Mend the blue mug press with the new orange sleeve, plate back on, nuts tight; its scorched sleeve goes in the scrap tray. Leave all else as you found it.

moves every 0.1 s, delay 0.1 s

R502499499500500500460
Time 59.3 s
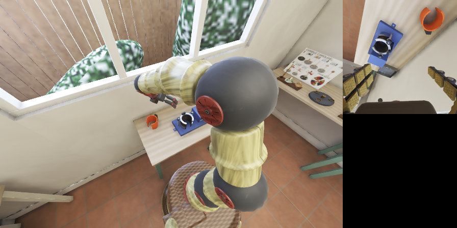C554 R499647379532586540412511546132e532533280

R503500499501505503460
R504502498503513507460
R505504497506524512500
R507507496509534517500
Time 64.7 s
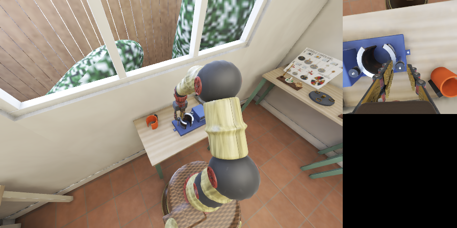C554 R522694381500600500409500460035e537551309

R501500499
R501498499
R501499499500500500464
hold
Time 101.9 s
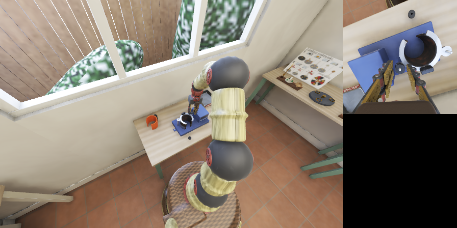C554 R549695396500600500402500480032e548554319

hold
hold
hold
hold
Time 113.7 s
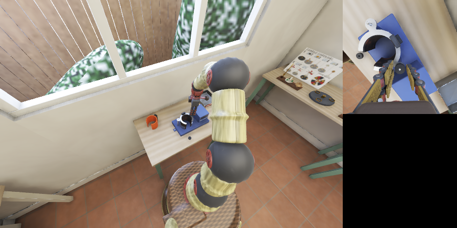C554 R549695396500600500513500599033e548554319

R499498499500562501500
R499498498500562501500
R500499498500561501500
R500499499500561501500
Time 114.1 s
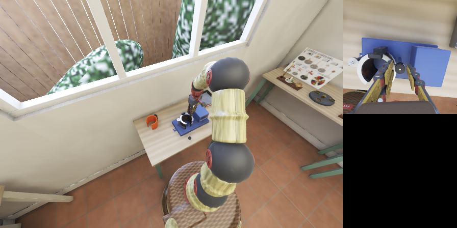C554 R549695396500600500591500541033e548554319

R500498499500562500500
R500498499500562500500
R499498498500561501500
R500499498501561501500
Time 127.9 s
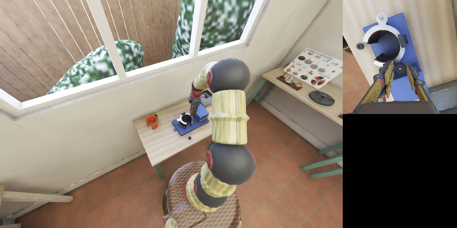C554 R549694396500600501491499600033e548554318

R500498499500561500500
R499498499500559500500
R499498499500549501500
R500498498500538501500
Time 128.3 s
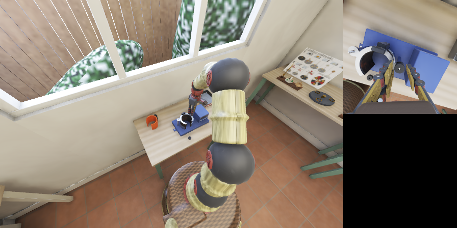C554 R549694396501600500571500570033e548554318

R500498498500533500500
R500499499500531500480
R500499499501525500500
R500498499501517500500
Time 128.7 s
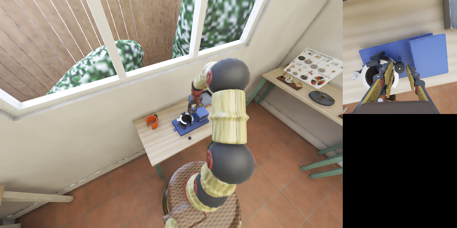C554 R549694396500600500597500526033e548554318

R499498498500509500500
hold
R500498499
hold
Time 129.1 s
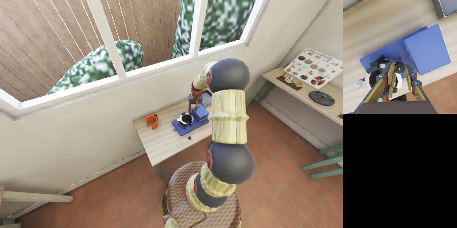C554 R549694396501600500600499509024e548554318

hold
hold
R500497499500475500500
R500496499500450500500
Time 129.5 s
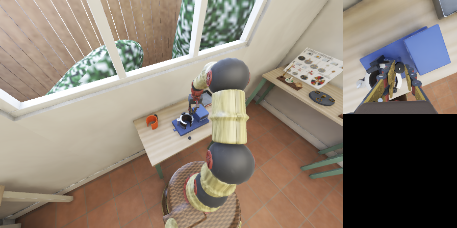C554 R549694396500600500599500513023e548554318

R500496499500439500500
R500495499500439499500
R500495499500439499500
R500494498500438499500
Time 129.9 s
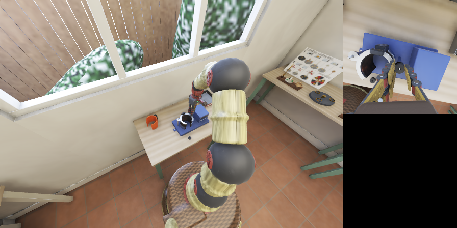C554 R549694396500600500563500578023e548554317

R500494498500438499500
R500495498500438499500
R500495498500439499500
R500495498501441499500
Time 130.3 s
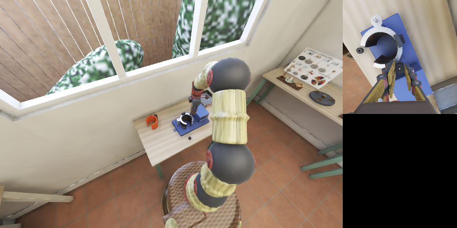C554 R549694396499600500468500595023e548554317

R500495498501451499500
R500498498500462499500
R500500498499467499500
R500500498499469499500
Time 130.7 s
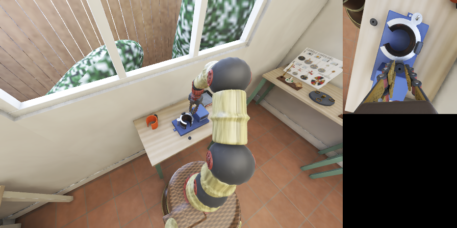C554 R549693397500600501419499559023e548553317

R500500498500475499500
R500499498500482500500
R500499497500491500500
R501499498
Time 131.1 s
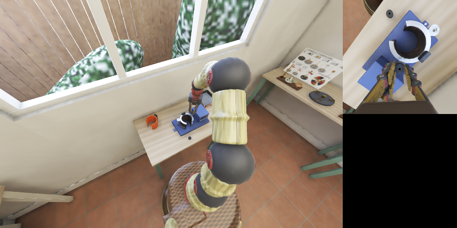C554 R549693396500600500403500524023e548553317

hold
hold
R501492498500502500500
R501484497500506500500
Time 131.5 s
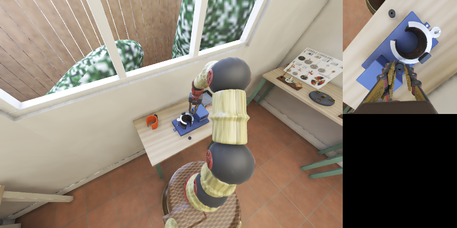C554 R549693396500600500403500523023e548553317

R501479496500512500500
R502480493500516500500
R504487485500516500500
R508494475499515500500
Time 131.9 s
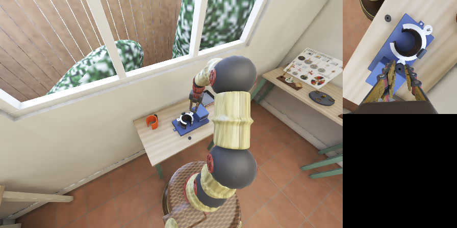C554 R550685395500600501408499540023e548550313

R513500462499517500500
R516502452500521500500
R517507450500523500500
R515513454500523500500
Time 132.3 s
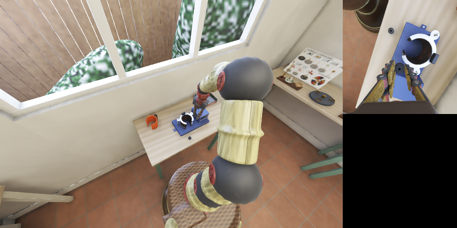C554 R557687376500600501425499567023e550545300

R511526465499522500500
R508537475499521500500
R506547484499521500500
R505552488500520500500
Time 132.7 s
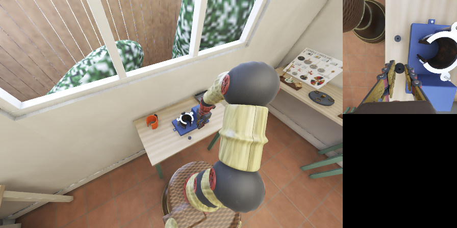C554 R560699366500600500447500585023e552546301

R503548491500518500500
R502541493501516500500
R501531496501514499500
R500524496501513499500
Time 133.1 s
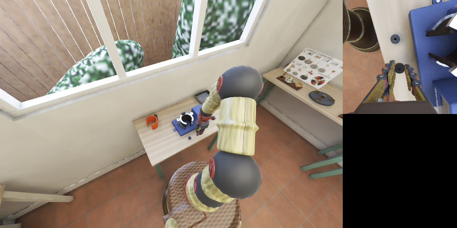C554 R561720362500600500473500596023e554558314

R500515498501508500500
R500509499500503500515
R500503500
R499500499500500500500
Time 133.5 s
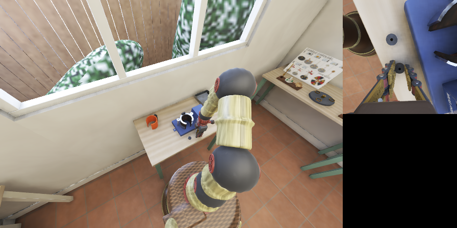C554 R562725362500600500480500598023e555561317

hold
hold
hold
hold
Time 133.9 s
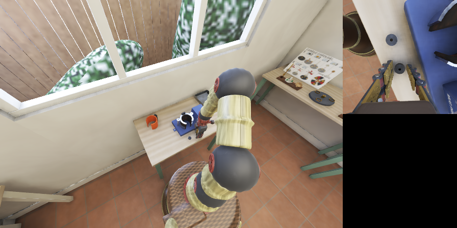C554 R561726362500600500480500598038e555561318

hold
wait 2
R500488499
R499476500500500500496
R497459502500499500500
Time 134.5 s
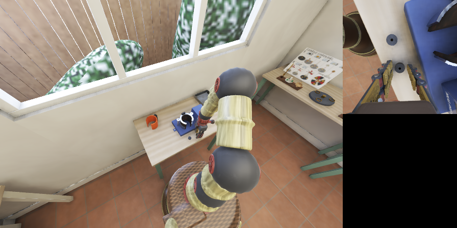C554 R561721362500600500480500598038e554558314

R495448504500497500500
R493440506500496500500
R491439508500496500500
R487445512499496500500
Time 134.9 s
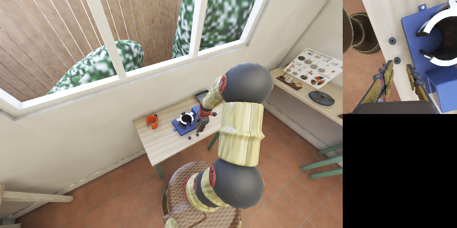C554 R559698365500600501475499597034e551546300

R483454518499494500500
R475468528499492500500
R467481536500490501500
R461492542500489501500
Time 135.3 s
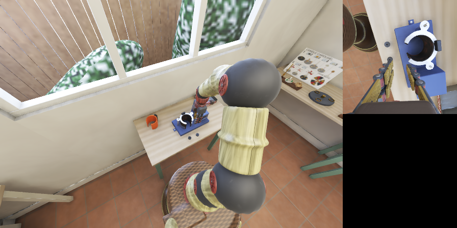C554 R549684376501600500465500594034e547544300

R460497543500489500500
R465500538500491500500
R472503529500493501500
R482507518501496501500
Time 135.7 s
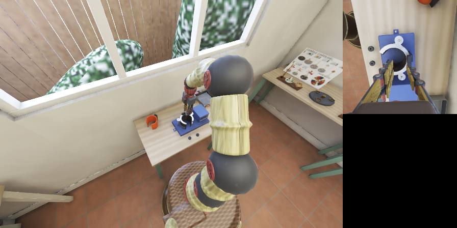C554 R534685392501600499453501588034e542549311

R492511508501498501500
R498517502
R500520500
R500518500
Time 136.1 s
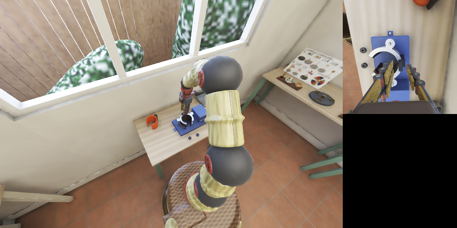C554 R532690394500600500451501587034e541551315

R500513499501500500466
R500506499
hold
hold
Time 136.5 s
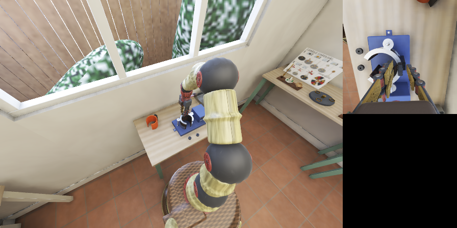C554 R532696394500600500451500587029e540554318

hold
hold
hold
hold
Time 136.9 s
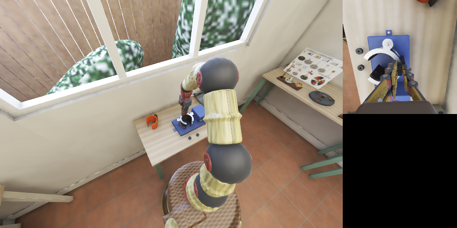C554 R532696394500600500451500587012e540554318

hold
hold
hold
hold
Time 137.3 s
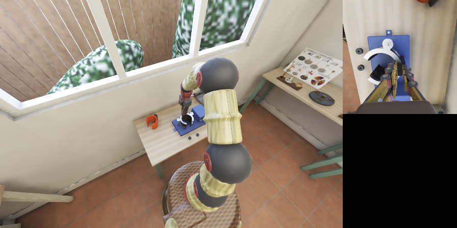C554 R532696394500600500451500587011e540554318

R500492499
R500486499
R500480499
R500479498
R500479498
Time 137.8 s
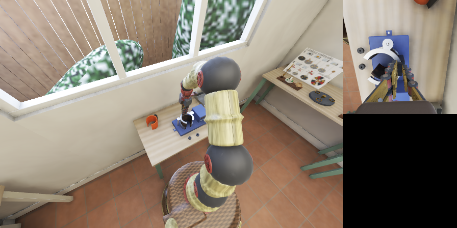C554 R532691394500600501451500587011e541552315

R499480498
R497482496
R493486492
R484490482
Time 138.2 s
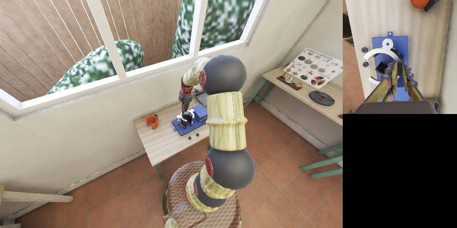C554 R531683393500600501451500587011e540548310

R475493472
R466496464499498500500
R461498459499496500500
R460499459499496501500
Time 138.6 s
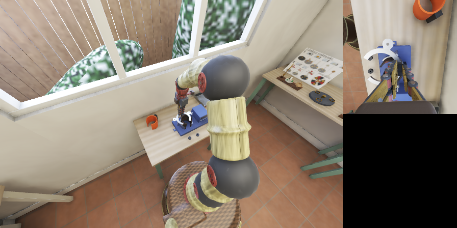C554 R522681384501600501450500587011e538545303

R462503460499496501500
R468512465499497501500
R474523472
R481536480499501501500
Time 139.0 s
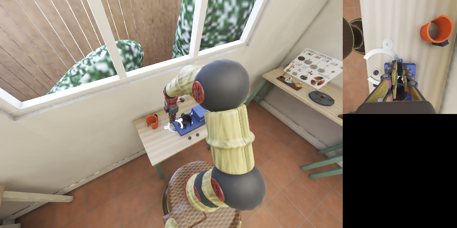C554 R506684368501600501446500584011e533543296

R487547486499502501500
R491553490500503501500
R493552492500504501500
R496545493500504501500
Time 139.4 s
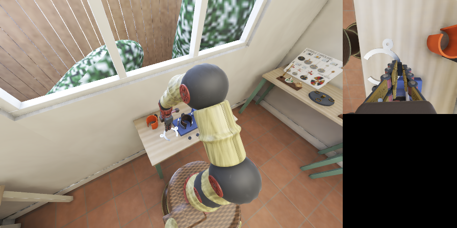C554 R499702361500600500448500585011e527550303

R498537495
R500528497501501500500
R501522498
R501514500
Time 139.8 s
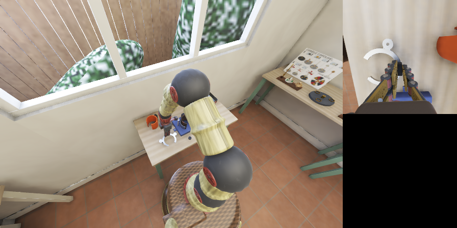C554 R498720359500600500451500587011e520560313

R501509499500500500521
R501503500
hold
hold
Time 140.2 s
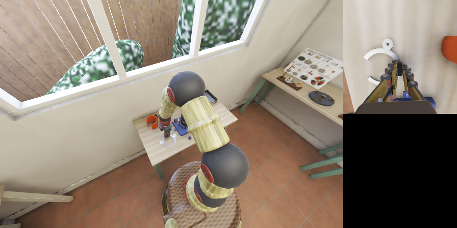C554 R498724359500600500451500587012e520562315

hold
R501499500
hold
hold
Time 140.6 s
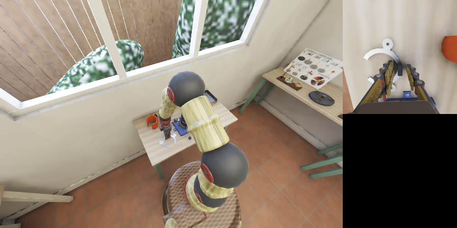C554 R498724359500600500451500587032e519562315

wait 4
R502499500
hold
R502498500
hold
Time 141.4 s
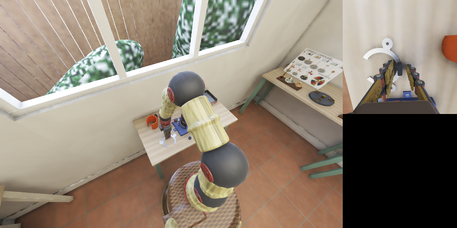C554 R498724359500600500451500587032e520562315

hold
R501489499
R502478499500501501497
R504463500501508503500
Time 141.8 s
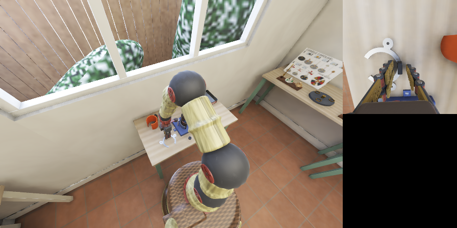C554 R498722359500600500451500587032e520561314

R506452501502515504500
R508443503502521506500
R510442504501524507500
R513446506501527508500
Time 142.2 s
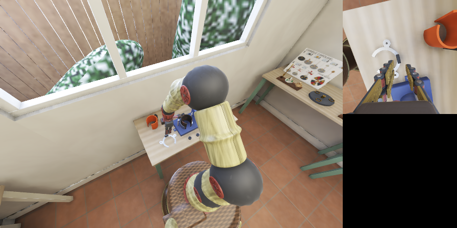C554 R501699360492600505478494597029e531547298

R518452508501529508500
R528464511501531509500
R537475516500533509500
R547488520500535509500
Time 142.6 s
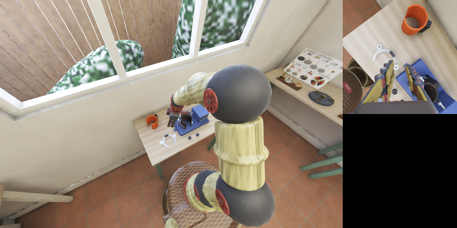C554 R511683365483598512523492597029e540540287

R551495523500536509500
R547501519500533509500
R538503515501527507500
R524507509501517504500
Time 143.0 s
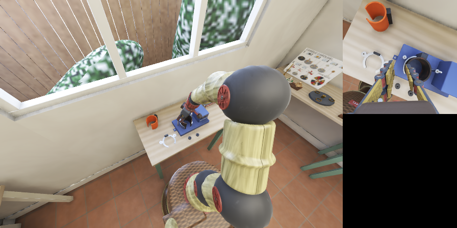C554 R527683373478596520562498578029e545541287

R511511504501510502500
R503516501
R501517500
R500511498
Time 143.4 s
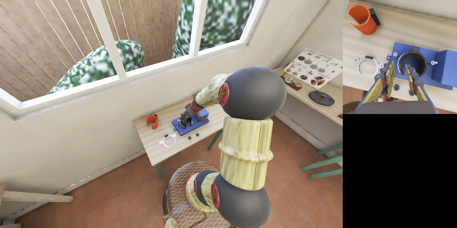C554 R532690375478595523572500570029e547544292

R501503499
R501498499500500500500
hold
hold
